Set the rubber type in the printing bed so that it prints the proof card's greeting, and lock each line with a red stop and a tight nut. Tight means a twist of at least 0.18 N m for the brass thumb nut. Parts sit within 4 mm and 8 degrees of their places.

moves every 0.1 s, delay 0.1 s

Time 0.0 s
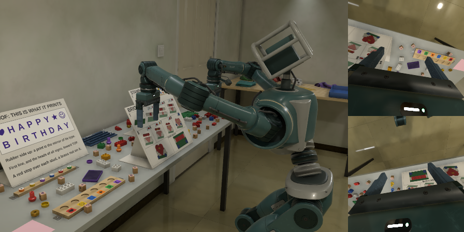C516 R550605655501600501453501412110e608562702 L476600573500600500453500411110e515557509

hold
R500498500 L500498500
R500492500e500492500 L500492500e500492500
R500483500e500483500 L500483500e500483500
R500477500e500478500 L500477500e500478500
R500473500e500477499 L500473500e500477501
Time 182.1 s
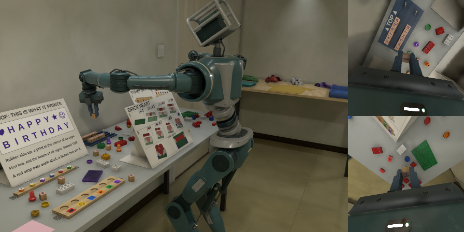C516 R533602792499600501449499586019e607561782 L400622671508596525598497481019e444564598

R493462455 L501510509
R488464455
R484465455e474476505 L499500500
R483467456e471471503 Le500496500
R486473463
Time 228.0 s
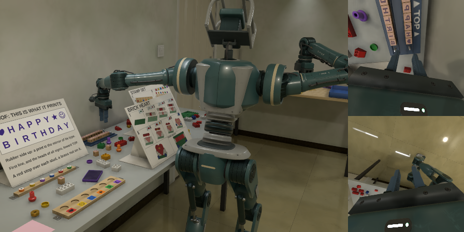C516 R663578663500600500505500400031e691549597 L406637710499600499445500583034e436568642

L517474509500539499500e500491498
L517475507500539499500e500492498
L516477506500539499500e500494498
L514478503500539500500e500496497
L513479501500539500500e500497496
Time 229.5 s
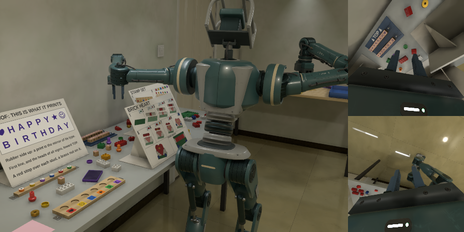C516 R663578663500600500505500400031e691549597 L427605706502600498600498494034e439561632

L541499475494533497500e508485482
L550501481494528498500
L553504495497520499500
L549505507500512499500
L531504508500505499500
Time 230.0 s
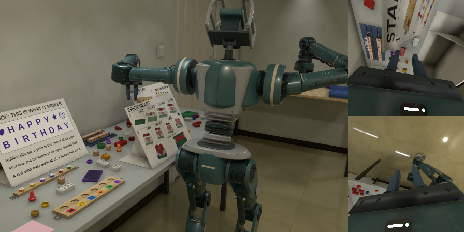C516 R663578663500600500505500400031e691549597 L451605696501599489584494446034e440557629

L511502503500501500500
hold
hold
L500500501
hold
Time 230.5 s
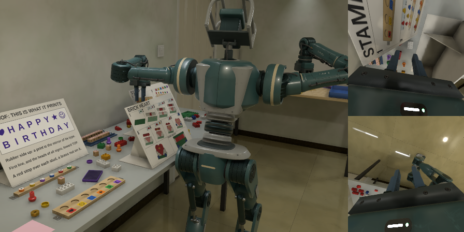C516 R663578663500600500505500400031e691549597 L457606698500599489583494444034e440557630

L500500501
L499500501
hold
hold
hold
L518506515501500500500e493503517
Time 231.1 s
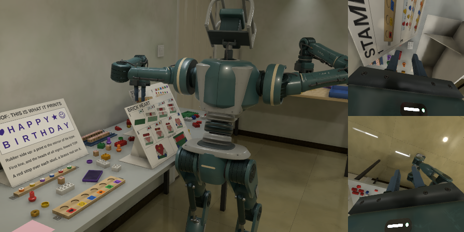C516 R663578663500600500505500400031e691549597 L456606698500599490583494444034e440557630

L537512529502500500500e488503539
L544515535502500500500e487502548
L543515535503499501500e490504552
L543515535
L543515535502499500500
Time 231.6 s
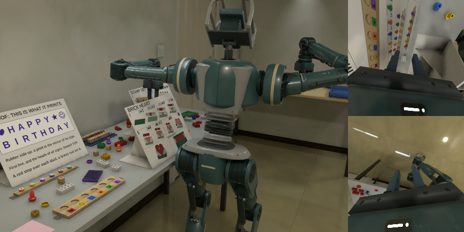C516 R663578663500600500505500400031e691549597 L479613714500600493583496445034e435559657

L543515535503499500500
L543515534503499500500
L544515534503499500500
L544515534
L544515533502499500500
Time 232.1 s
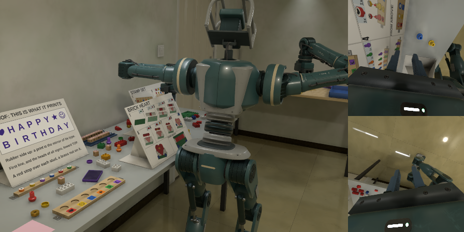C516 R663578663500600500505500400031e691549597 L506623734500600497584499446034e442563689

L544515532502499500500
L544516531502499500500
L544516531502499500500e536511544
L545516531502498500500e538509540
L545515531
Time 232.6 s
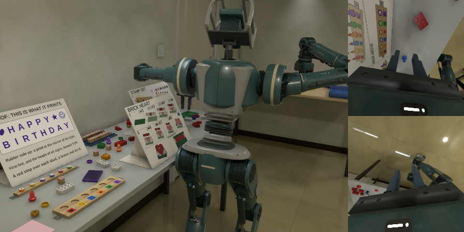C516 R663578663500600500505500400031e691549597 L531631750499600499586500449034e462570714

L545516529
L545517529501499500500
L546517528
L546517527501499500500
L546518525501499500500
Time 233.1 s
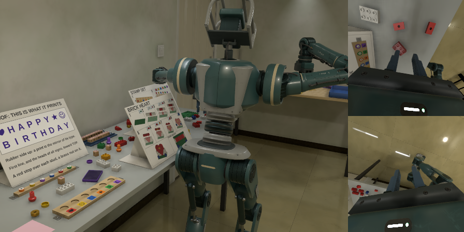C516 R663578663500600500505500400031e691549597 L554639762499600499587500450034e488577728

L545518522501499500500
L538515514501499499500
L527511506
L513506502
L504502501500500500500
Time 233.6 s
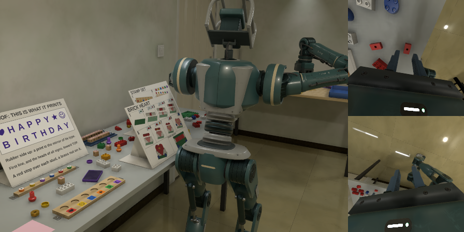C516 R663578663500600500505500400031e691549597 L572646768500600500587500451034e507581731

hold
hold
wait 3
L499500499
hold
hold
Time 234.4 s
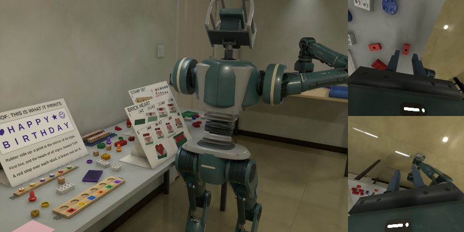C516 R663578663500600500505500400031e691549597 L572646768500600500587500451034e506581731

L500500500
hold
L500508499
L500521498
L500528498
L500525499
